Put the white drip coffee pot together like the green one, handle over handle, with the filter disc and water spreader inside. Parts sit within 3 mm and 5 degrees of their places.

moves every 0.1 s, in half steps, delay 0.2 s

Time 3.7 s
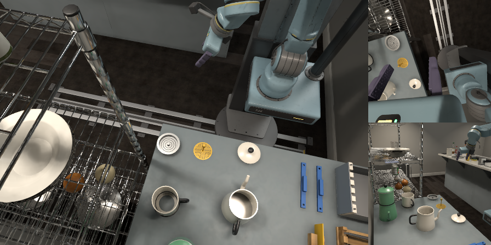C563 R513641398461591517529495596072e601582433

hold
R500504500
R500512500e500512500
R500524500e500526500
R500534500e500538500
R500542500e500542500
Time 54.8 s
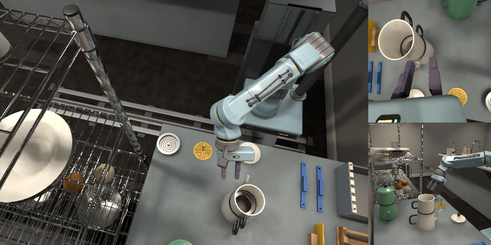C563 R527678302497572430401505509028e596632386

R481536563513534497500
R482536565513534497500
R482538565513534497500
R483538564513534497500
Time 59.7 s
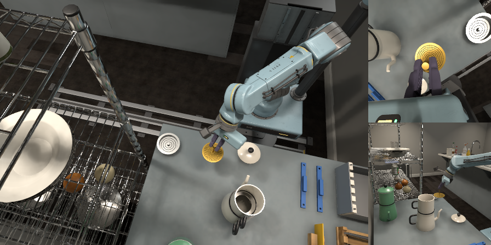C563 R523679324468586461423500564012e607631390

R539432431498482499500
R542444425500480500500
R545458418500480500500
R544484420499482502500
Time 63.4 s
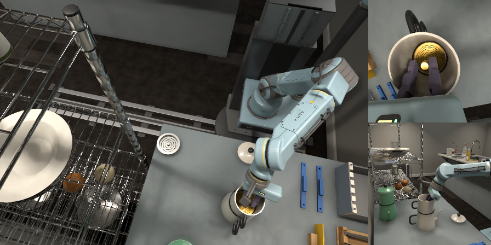C563 R544689283480586453408500539021e611642366

R502482510
R506464521
R506448531500502500500
R498442540500504500500
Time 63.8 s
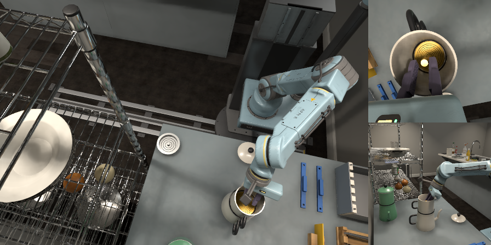C563 R545685285480586453408500539021e611640369

R477444549499508502500
R457454558497512503500
R439486564496518505500
R429518566493520505500
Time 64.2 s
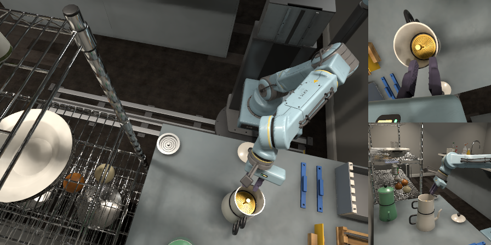C563 R540673296476585453410499544021e610636377

R425538568493520505500
R425546570496522505500
R429550566496522505500
R429552566495520506500
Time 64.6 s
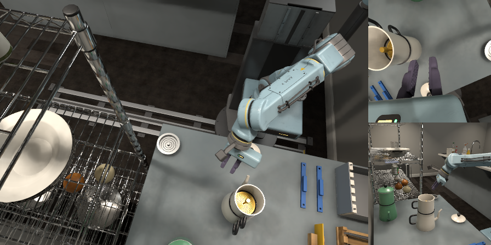C563 R524680311466582454419499558021e608633382

R429552566495520506500
R430554564493520505500
R432556563495520503500
R430556564496520505500
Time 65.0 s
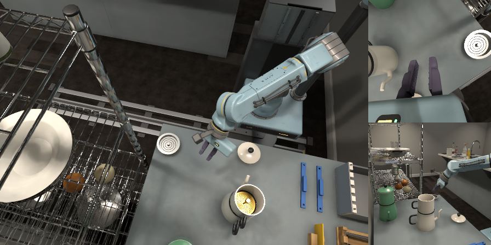C563 R509692325456578456428499570021e603633382

R430554561495520506500
R430552564493520505500
R434552562495518503500
R441548555496516505500
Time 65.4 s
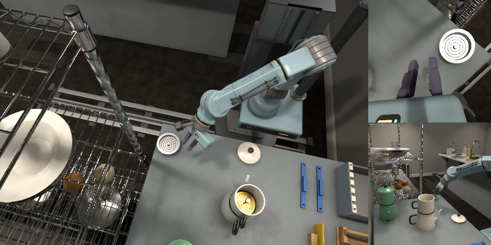C563 R495702338448575460438499579021e596634381

R457536542497514503500
R474520525497508503500
R488508511
hold
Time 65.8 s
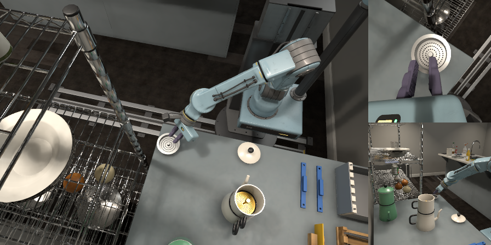C563 R484711348442573464448500585021e585636380

hold
hold
hold
R497512497
R493524496
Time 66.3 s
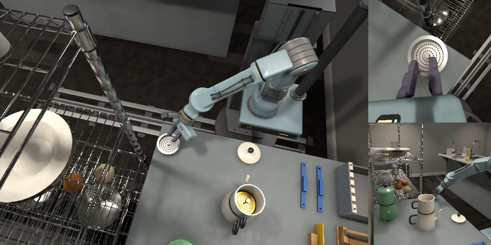C563 R483712349441573464448500586021e583636381

R490530494501502498500
R491530492e484514479
R492530491e484514482
R492528494e483512486
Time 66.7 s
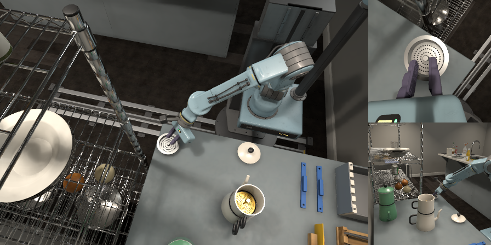C563 R481717348441573465449500586021e581638379

R492522494
R495518493
hold
R500502500
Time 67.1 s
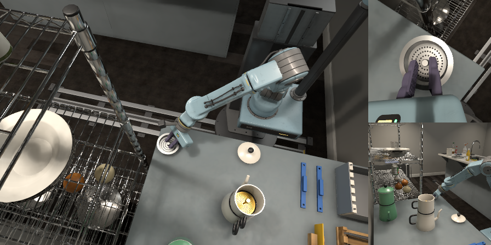C563 R479723346441573465449500586021e577641375

hold
R501500498500500500479
R500500500
hold
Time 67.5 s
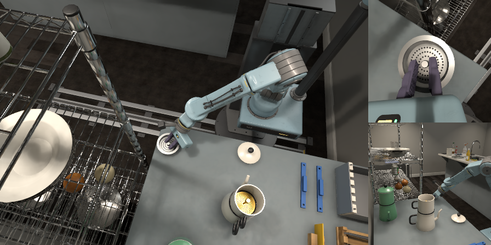C563 R479723346441573465449500586021e576641374

hold
hold
hold
R500494500
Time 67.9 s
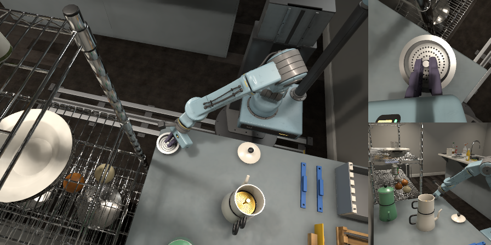C563 R479723346441573465449500586011e576641374

R500484500
R500470500
R500460500
R500460500
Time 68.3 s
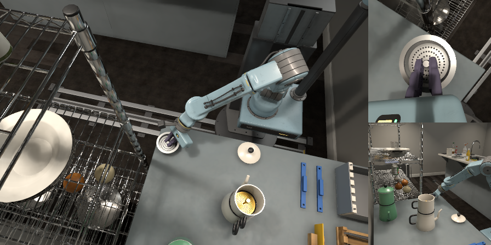C563 R479721346441573465449500586011e577641375

R500472500
R498484499
hold
hold
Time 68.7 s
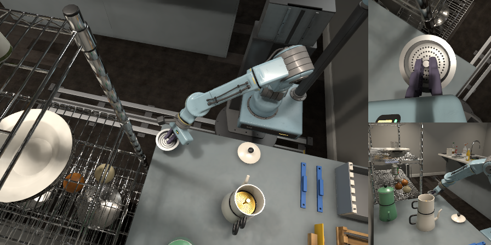C563 R479714346441573465449500586011e581639376

hold
R513488490499496502500
R528474476499490502500
R543456461500486500500
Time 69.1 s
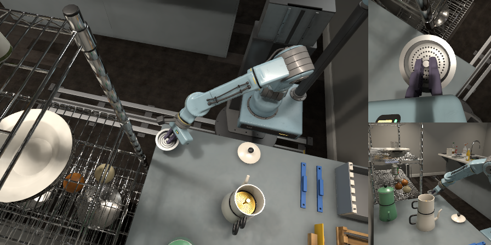C563 R479713346441573465449500586011e581639376

R557444448501482498500
R565438445500480500500
R563438443500480500500
R562438442500480500500
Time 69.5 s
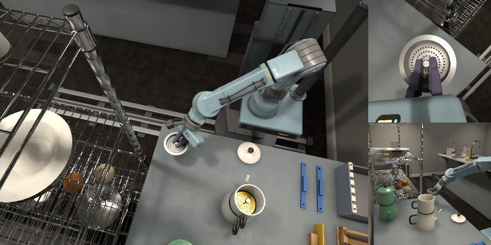C563 R490703337446573458439500579011e589636379

R565438442500478500500
R566438443500478500500
R565438445500480500500
R565442442498480499500
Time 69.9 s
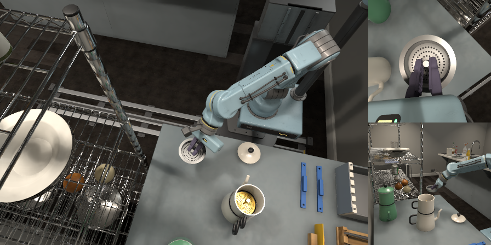C563 R504689324453573450427500568011e598633385

R567444439498478499500
R570450439500476500500
R573458438500476500500
R573472438500478500500
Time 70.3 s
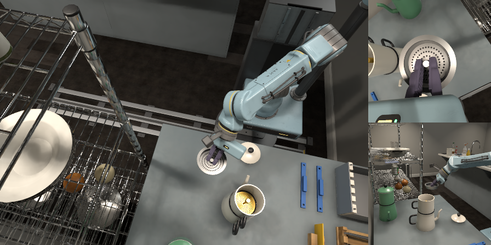C563 R521675309463573442416500554011e604631389

R566486443500480500500
R548500459500486500500
R529508475498490499500
R513506488
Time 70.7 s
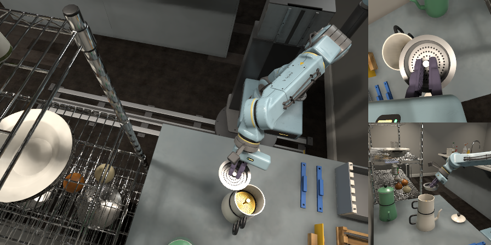C563 R534671298471573438409500542011e606631388

R503502497
hold
hold
R509500486
R517502470
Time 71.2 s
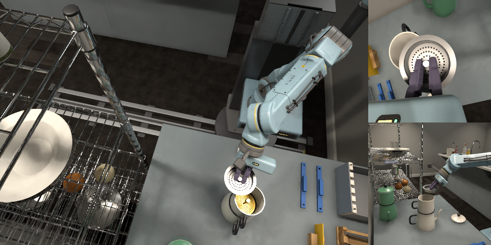C563 R536672296473573437408501539011e607632387

R527504452
R531504445500500503500
R527506455
R518508473500500500500
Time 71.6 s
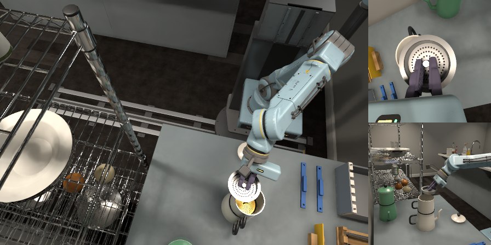C563 R540673290473573437408501539011e609633383

R507512488
R502516494
R500514500
R499514502
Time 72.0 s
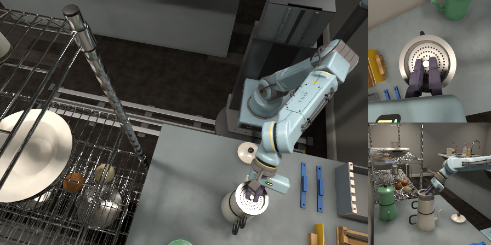C563 R544675283473573437408500539011e611636377

R499516502
R500518500
R500518500
R500516500
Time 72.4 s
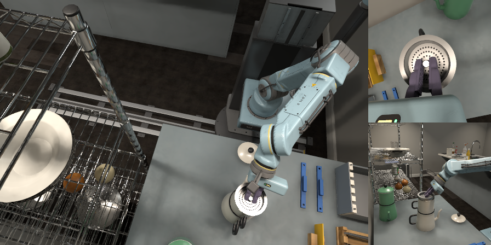C563 R544679283473573437408500539011e611636377

hold
R500504500
hold
hold
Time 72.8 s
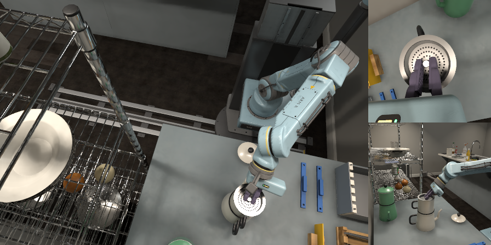C563 R544681283473573437408500539011e611636377

R500502500500500500510
R500502500500500500509
hold
hold
R502490504
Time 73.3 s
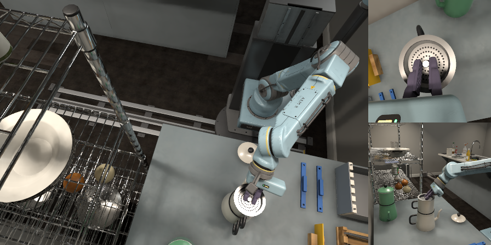C563 R544681283472573437408499539020e611636377

R504474514
R508456528500496500516
R511444543500488500500
R515462560501480498500
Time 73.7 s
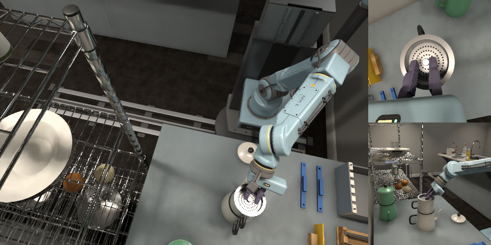C563 R545678285473573437408499539020e611634381

R518502575503470500500
R521538580503464500500
R521556583503464500500
R523564582503464500500
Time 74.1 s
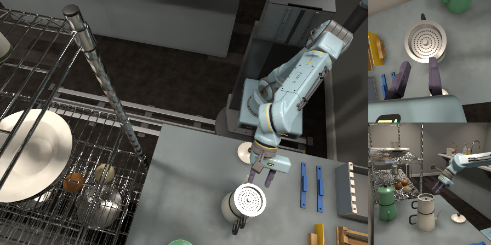C563 R548674299485573434402499522036e604628400

R521568580504464498500
R520570582504464498500
R520570579503466500500
R519568576503466500500e476502538
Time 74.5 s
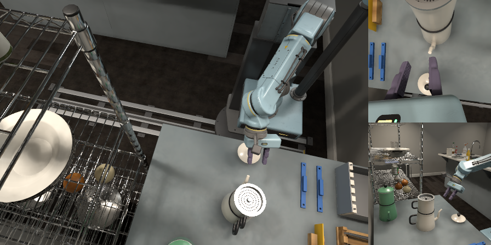C563 R552686315501575433400499498036e598627413

R518564572503468500500
R515554560503474500500
R509536542503482500500
R505520522503490500500
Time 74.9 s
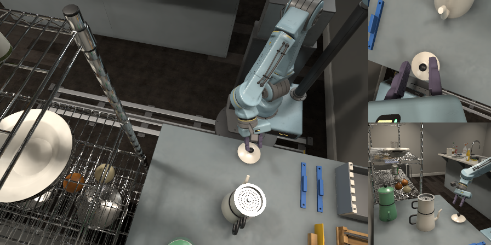C563 R557703333519576438405499470036e592627423

hold
hold
R498500499500500500500
R500500500
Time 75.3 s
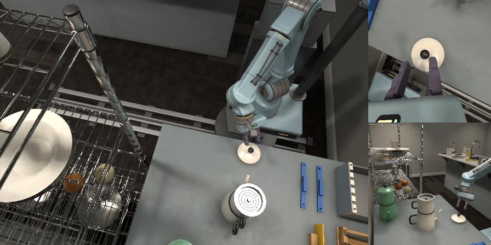C563 R558707338523577440407500464036e592627423

hold
hold
R501512493
R503524487
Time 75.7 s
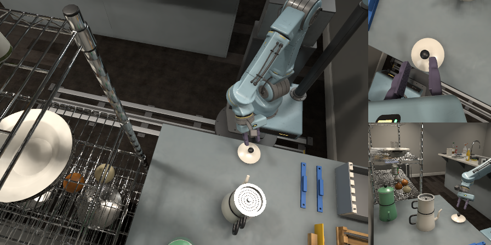C563 R558707338523577440407500464036e592627422

R507530485
R506532490
R505532488
R505530488
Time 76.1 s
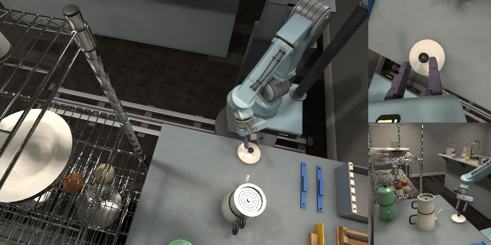C563 R559711336523577440407500464036e598627412

R505524494
R504520495
R503510497
R501504498
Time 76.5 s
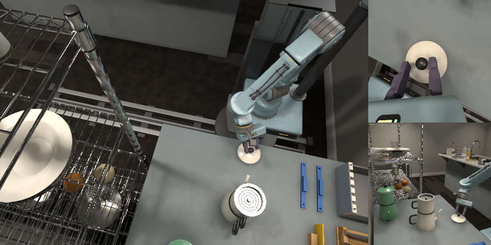C563 R560717333523577440407500464036e604629398

hold
hold
R500500500500500500464
hold
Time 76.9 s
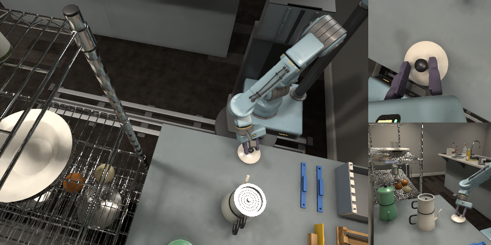C563 R560719333523577440407500464036e604629396

hold
hold
hold
hold
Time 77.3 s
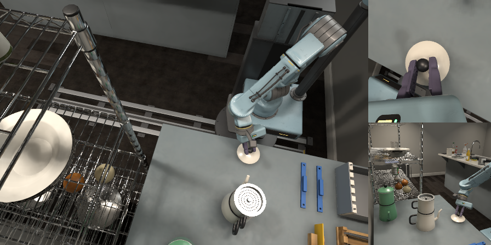C563 R560719333523577440407500464021e604629396

R500498500
R500488500
R500476500e498494530
R502464501
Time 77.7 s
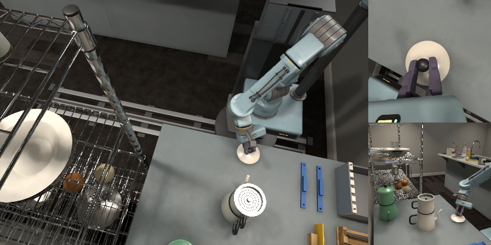C563 R560718333523577440407500464020e604629397

R503458500
R500466500
R498478499
R500488500
